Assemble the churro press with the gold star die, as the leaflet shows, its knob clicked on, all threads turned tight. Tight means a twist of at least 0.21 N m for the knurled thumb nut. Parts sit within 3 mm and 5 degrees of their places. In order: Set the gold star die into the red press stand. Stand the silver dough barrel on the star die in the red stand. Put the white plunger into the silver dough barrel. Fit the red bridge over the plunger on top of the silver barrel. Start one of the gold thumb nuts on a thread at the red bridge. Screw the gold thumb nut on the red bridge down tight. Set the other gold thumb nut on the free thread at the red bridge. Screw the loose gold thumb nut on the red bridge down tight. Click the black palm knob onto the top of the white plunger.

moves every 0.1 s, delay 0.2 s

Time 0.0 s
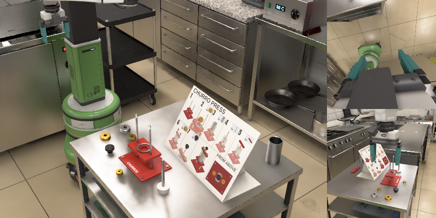C531 R380672688500600500417500445094e462622691

hold
R500497500
R500490500e500491500
R500483500e500483500
R500482500e500481500
R500488501e500487500
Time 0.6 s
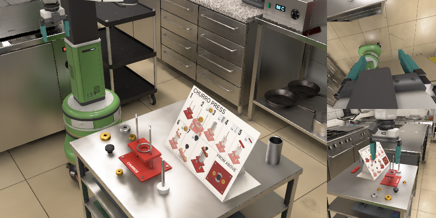C531 R380668688500600500417500445094e462618691

hold
hold
hold
hold
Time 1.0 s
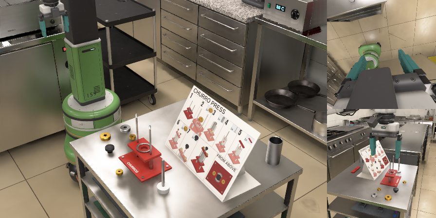C531 R380665688500600500417500445094e462615691

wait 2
B501500500
B504501500
B508501500
B511501500
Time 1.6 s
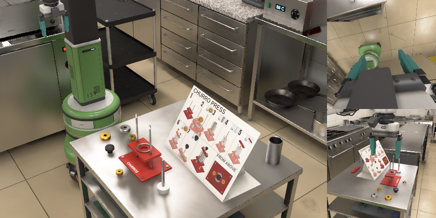C531 R380665688500600500417500445094e463615691

B514502500
B517503500
B520503500
B523503500
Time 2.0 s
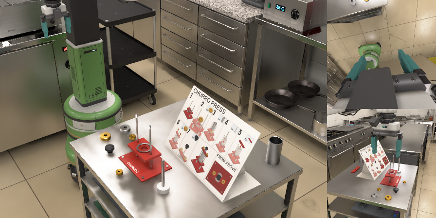C531 R385665683500600500417500445094e467615686

B526504500
B528504500
B530504500
B532505500
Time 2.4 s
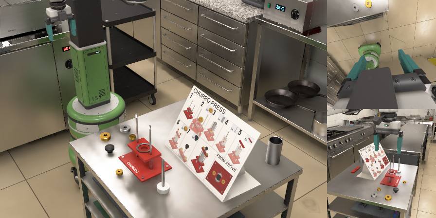C531 R392665674500600500417500445094e474615678

R500500500 B534505500
B536505500
B538506500
B539506499
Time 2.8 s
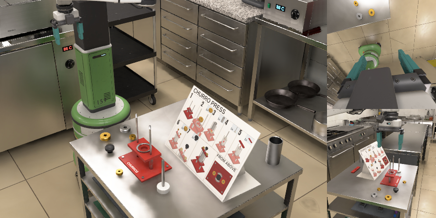C531 R402665663500600500417500445094e484615666

B539506500
B539505500
B539505500
B539506500
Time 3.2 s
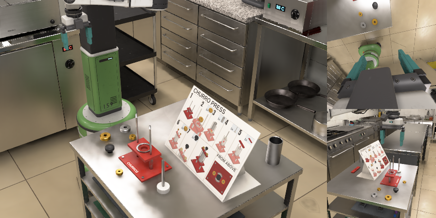C531 R414665650500600500417500445094e496615653

B539506500
B538506500
B537505500
B536505500
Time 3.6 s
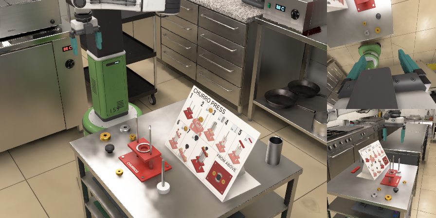C531 R426665637500600500417500445094e508615640

B535505500
B533505500
B531505500
B528504499
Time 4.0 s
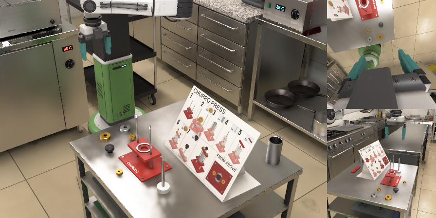C531 R436665625500600500417500445094e518615628

B526503500
B523503500
B520503500
B517503500
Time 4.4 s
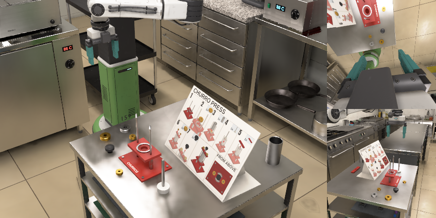C531 R444665616500600500417500445094e526615620

B514502500
B511502500
B508501500
B505501500
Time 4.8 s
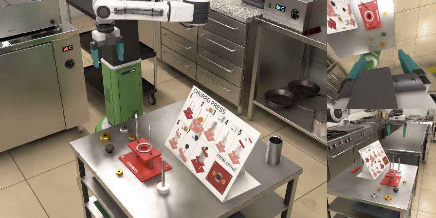C531 R448665611500600500417500445094e530615615

hold
hold
hold
hold
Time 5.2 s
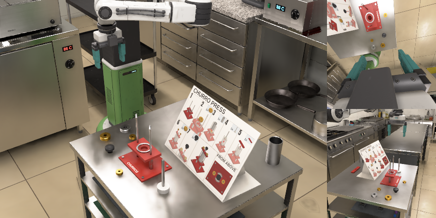C531 R449665611500600500417500445094e531615614

hold
R498509503500501500478
R496520507500503500500
R493534512500506500500
R492545515500508500500
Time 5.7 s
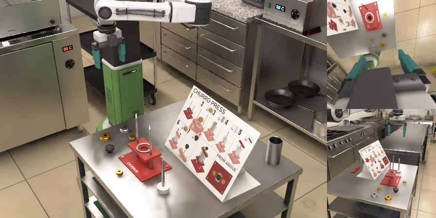C531 R449667611500600500416500446094e530618613

R490552517500509500500e490527495
R490553518500509500500
R490552518500509500500
R490552518500509500500
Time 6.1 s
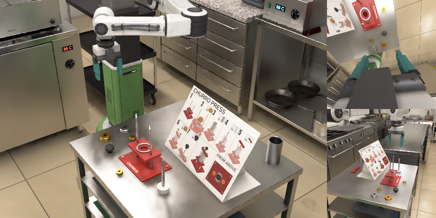C531 R445687618500600500410500456072e526629611

R490553518500509500500e486529499
R490553518500508500500e485528500
R490552517500508500500e484530502
R490552518500509501500e484531504
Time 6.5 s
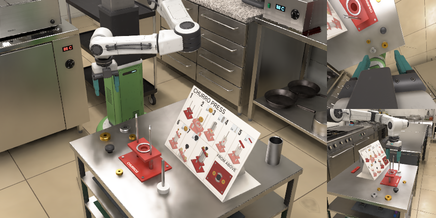C531 R441710625501600500405501468072e520642611

R490552518500509501500e483530505
R490552518500509500500e482529505
R490553516500508500500e481530507
R491553515500508500500e483530509
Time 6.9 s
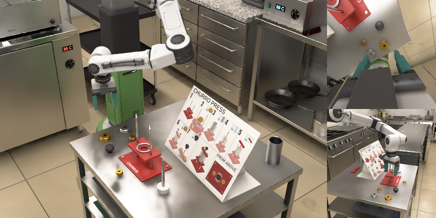C531 R436732633500600500402500480072e513655613

R493554512499506500500e485529510
R496552508499504501500e488527511
R498541505
R499527502500501500500
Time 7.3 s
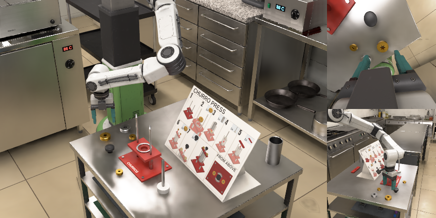C531 R433752638501600500401501490072e507665616

R500513500
R500504500
hold
hold
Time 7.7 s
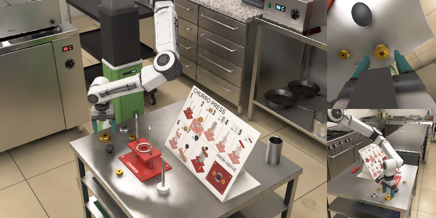C531 R432765639500600500400500492072e505672619

hold
hold
R500499500
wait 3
R500505500
R500511500
R499515500
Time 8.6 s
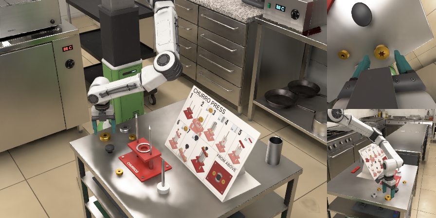C531 R432765639500600500400500492072e505672619

R499513500500500500460
R500508500500500500460
R500503500500500501460
R500501500e499498499
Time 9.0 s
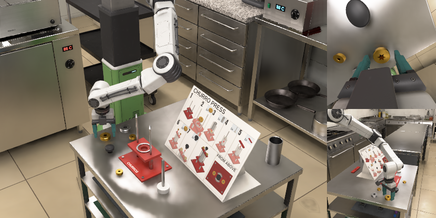C531 R432771639500600500400500492072e504675621

R500500501500500500460
R500500501500500499460
R500500500500500500460
R500500500500500500490
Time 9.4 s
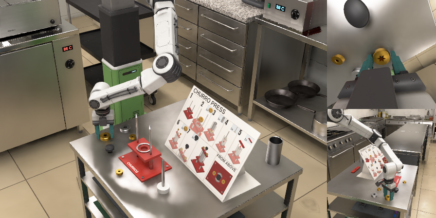C531 R432771639500600500400500492050e503675620

R500500500500500500490
R500500500500500500490
hold
hold
hold
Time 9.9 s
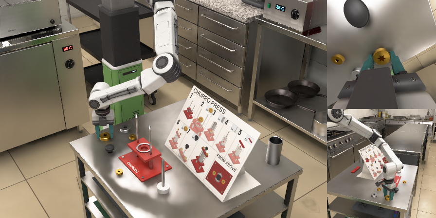C531 R432771639500600500400500492049e503675621

hold
hold
R501501500
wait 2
R501491500
R501480500
R502463497e507479489
R505450495e511471486
R509444490e516467486
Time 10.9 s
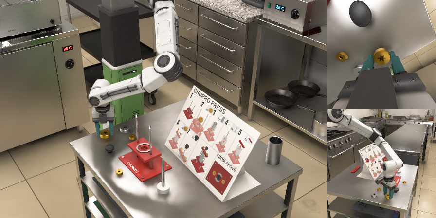C531 R433764638500600500400500492049e506671618

R513446487500501500500e520466488
R518450482e525466491
R522453478500502499500e529466494
R526457474501502499500e533467498
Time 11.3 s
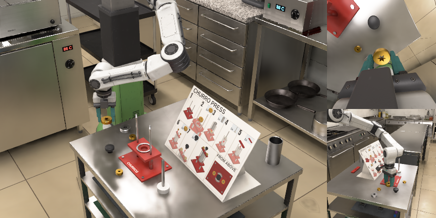C531 R438741633499600499400499493049e514656613

R528460471501502500500e535466501
R531465468500502500500
R533467468500503500500
R533468467500503500500
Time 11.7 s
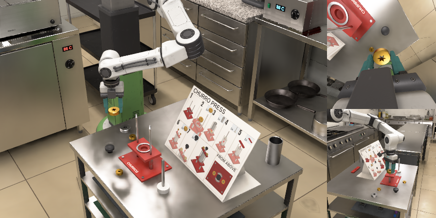C531 R450724621500600500400500496049e529643614

R533469466500502500500e532475512
R533470466500502500500e530475513
R534472466499503500500e527478514
R535484466e524487514
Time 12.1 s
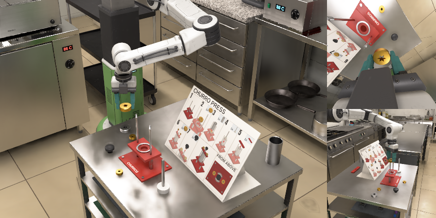C531 R463713609500600500400500499049e541635618

R533500467500502499500e517499511
R524523475e510513507
R514543485500501500500e502524503
R506554494e497530501
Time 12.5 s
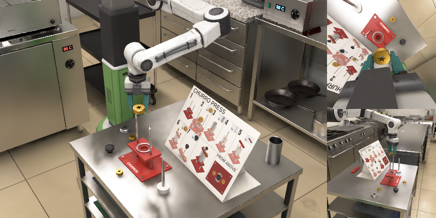C531 R478711594500600500400500503049e552631624

R501555499e493532500
R499555501e492533501
R500552501e490532501
R500541500e492525502
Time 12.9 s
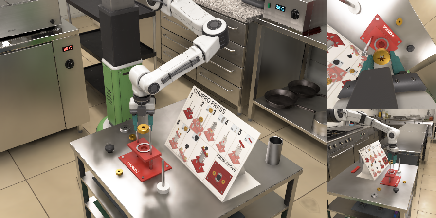C531 R479735593500600500400500503049e549645624

R500527500e493517501
R500513500
hold
hold
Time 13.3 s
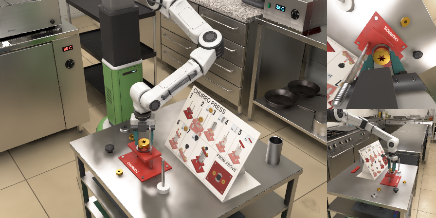C531 R479748593500600500400500503049e547652625

hold
hold
hold
R500498501
hold
R500498500
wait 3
R499501500
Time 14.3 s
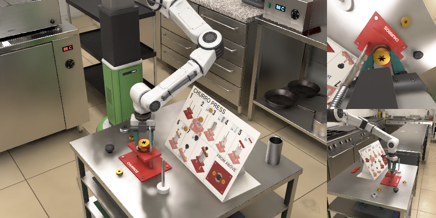C531 R479747593500600500400500503049e546653625

R499503501
R499505501
R500505500
R500506500
R500505500
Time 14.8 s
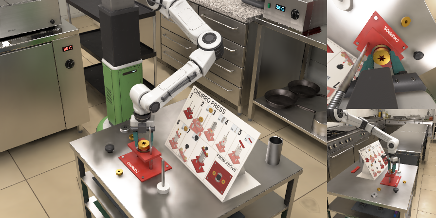C531 R479749593500600500400500503049e546654625

R500503500
R500501500500501500513
hold
R500500501500500500500
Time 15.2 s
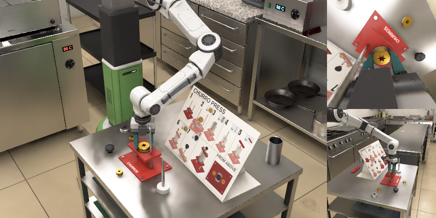C531 R479751593500600500400500503049e545655625

hold
hold
hold
hold
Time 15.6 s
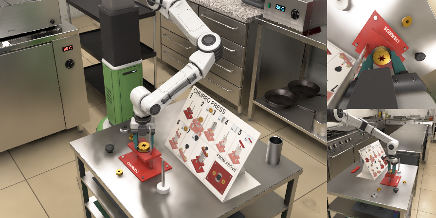C531 R479751593500600500400500504057e546655625

hold
R500490500
R500478500
R500463499e508475497
R500452500e510468497
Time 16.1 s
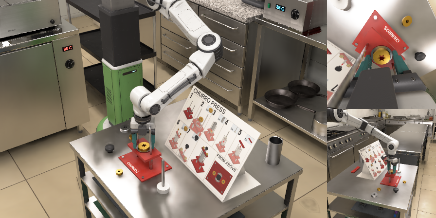C531 R479749593500600500400500504062e547653625

R504445500e512465499
R509445501e517465504
R518448501
R524455500500499500500
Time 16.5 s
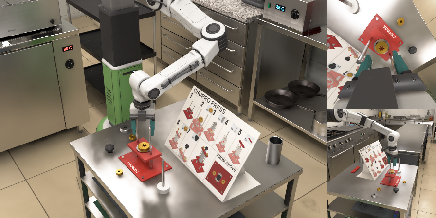C531 R480728593500600500400500504062e552639625

R517472500e517495513
R506490500e509520510
Re504532508
R500501500e500533507
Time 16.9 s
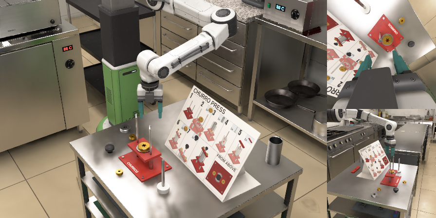C531 R488713593500600500400500503062e559636631

Re500532508
R500500500e498533508
R506497500500500500518e501526510
R523486500e514507516
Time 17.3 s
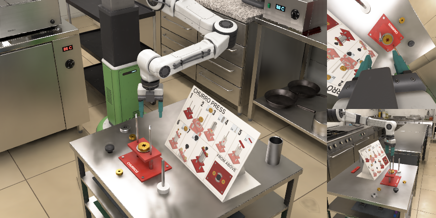C531 R488713593500600500400500503062e559650634

R541478500500499500500
R551481501
R554487501500498499500
R555493501
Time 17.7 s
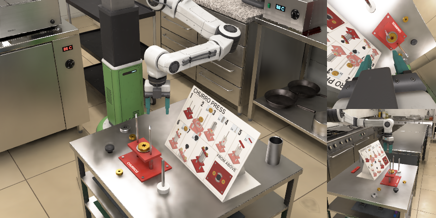C531 R500707593499600500400499502063e568650643

R556495501500499500500e524492533
R556496500500499500500e522490532
R556496500500498500500
R552497501
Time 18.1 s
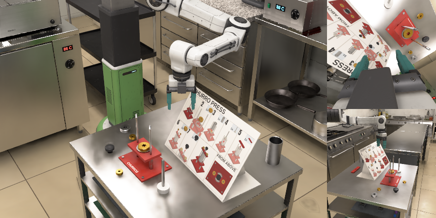C531 R523704594500600500400500500080e579647658

R547497501500499500500
R539497500500499499500
R533497500500499499500
R530498500e506493512
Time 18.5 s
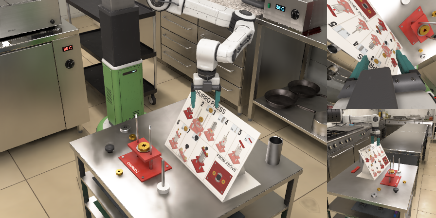C531 R544703594499600500400499498080e584645668

R529498500500499500500
R529498500
R532497500500499500500
R539497501
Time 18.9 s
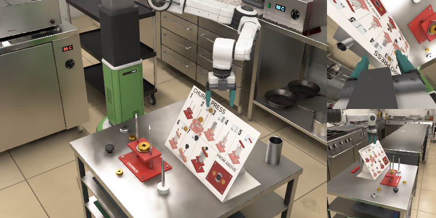C531 R556702594500600500400500497080e585643671

R546497501500498500500
R552497501e504492509
R555496500500498499500
R556496500
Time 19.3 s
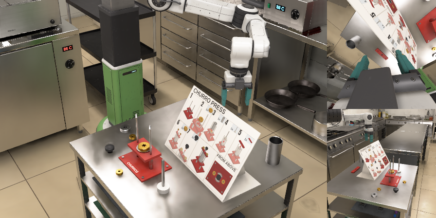C531 R575701595499600500400499495080e587642677

R555500500
R554507501499499500500
R550518501499498500500
R541532500
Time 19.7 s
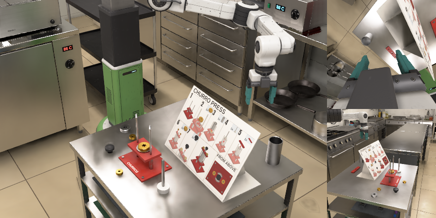C531 R595700595500600500400500494080e587640677

R529543499500499499500
R516551499
R506555499
R501556500
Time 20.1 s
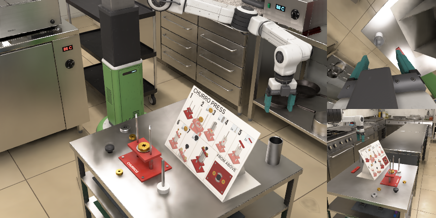C531 R614715596499600500400499492080e584648671

R500551500
R499539500
R499525500
R500512500
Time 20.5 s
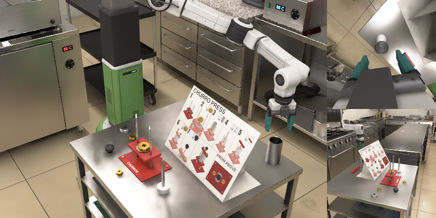C531 R615737596499600500400499492080e579659667

hold
hold
R499505500
R499512499
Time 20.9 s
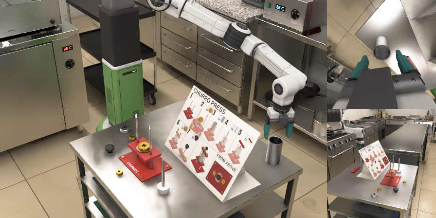C531 R615742596500600500400500492080e578660666

R499520499
R500525500
R500523500
R500516500500500500460
